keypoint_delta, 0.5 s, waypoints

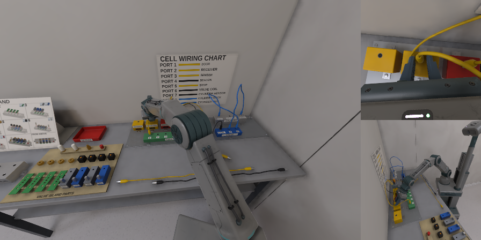R -198 500 670, -17 81 56, 96 0 29, 23. Base. Head 14 37. Camera 579, 0 61 79, 100 0 0

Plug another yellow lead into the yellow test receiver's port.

R508449471503506492502505493 B500500500 E500500
